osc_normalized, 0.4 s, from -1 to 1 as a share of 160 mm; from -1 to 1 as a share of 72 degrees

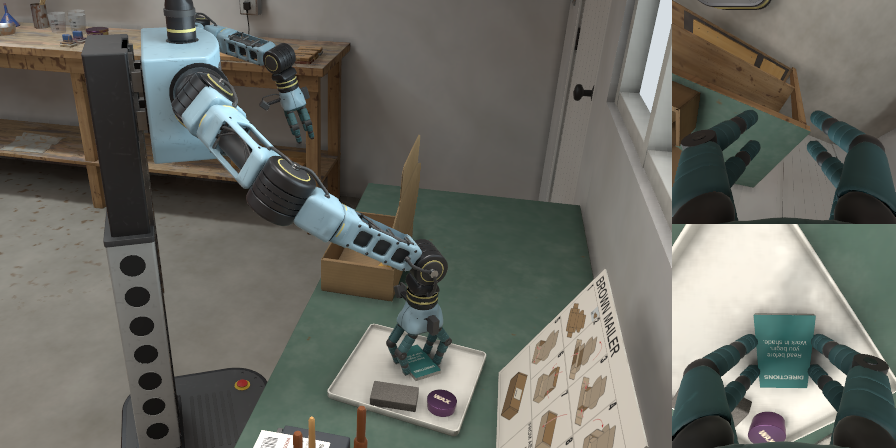R 430 -506 779, 0 0 -100, 98 19 0, 53, tips 19 -34 131, 19 35 131, -19 34 131, -19 -35 131. L 372 288 982, 27 -2 -96, 1 100 -2, 52, tips 19 34 131, 19 -34 131, -19 -34 131, -19 34 131. Base. Camera -3 -1480 1619, 23 86 -46, 97 -26 1

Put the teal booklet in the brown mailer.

[-0.223, 0.310, 0.286, 0.003, 0.000, 0.098, 0.32, 0.000, 0.000, 0.000, 0.000, 0.000, 0.000, 0.000, 0.000, 0.000, 0.000, 0.000, 0.000, 0.000, 0.000, 0.000, 0.000, 0.000, 0.000, 0.05, 0.000, 0.000, 0.000, 0.000, 0.000, 0.000, 0.000, 0.000, 0.000, 0.000, 0.000, 0.000, 0.000, 0.000, 0.000]
